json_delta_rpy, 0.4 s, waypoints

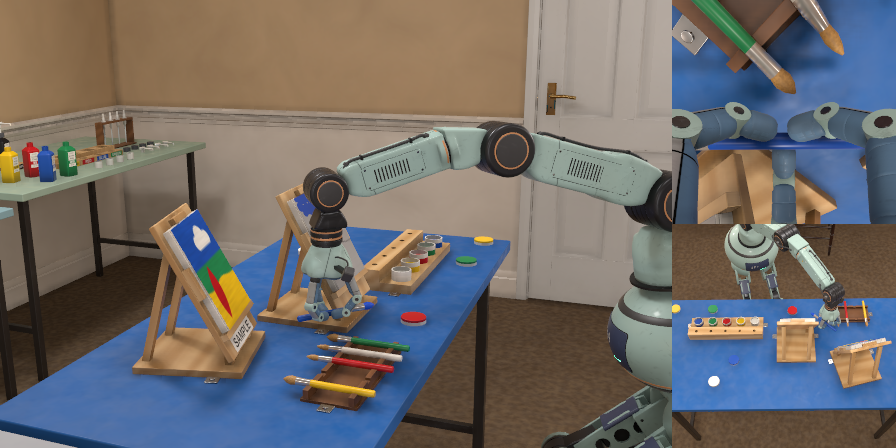R 621 232 54, 0 -1 -100, 100 4 0, 12, tips 0 -14 131, 11 5 131, -14 8 132. Base. Camera 427 1634 608, 12 -96 -25, -99 -12 -1

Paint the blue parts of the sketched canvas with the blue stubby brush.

{"arm": {"position": {"x": -0.7, "y": 2.0, "z": 4.0}, "rotation": {"roll": 0.0, "pitch": 0.1, "yaw": 0.0}, "grip": 0.00, "thumb": {"thumb_x": 0.0, "thumb_y": 2.3, "thumb_z": -1.3}, "index": {"index_x": -4.1, "index_y": -1.9, "index_z": -3.1}, "middle": {"middle_x": 7.1, "middle_y": -5.0, "middle_z": -5.0}}, "base": {"forward": -0.2, "left": 0.0, "turn_left": 0.0}}
